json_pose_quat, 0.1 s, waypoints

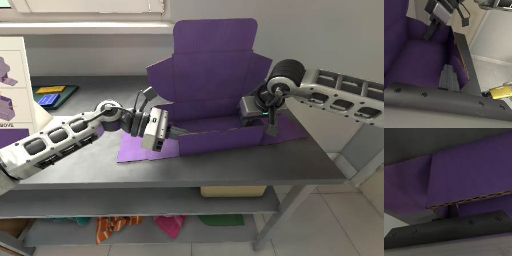R 514 -257 20, 44 0 -90, -1 100 0, 3. L 445 -64 46, -15 -93 -34, -99 15 0, 0. Base. Head -9 40. Camera 123 -13 353, 76 -12 -64, -16 -99 0
{"right": {"position": [0.514, -0.257, 0.020], "rotation": [0.227, -0.004, 0.974, 0.002], "gripper": 0.003}, "left": {"position": [0.445, -0.064, 0.046], "rotation": [0.437, 0.534, -0.622, 0.372], "gripper": 0.000}, "base": [0.000, 0.000, 0.000], "head": [-0.158, 0.696]}

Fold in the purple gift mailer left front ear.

{"right": {"position": [0.513, -0.256, 0.014], "rotation": [0.223, -0.002, 0.975, -0.001], "gripper": 0.000}, "left": {"position": [0.470, -0.038, 0.046], "rotation": [0.436, 0.536, -0.620, 0.373]}, "head": [-0.169, 0.694]}
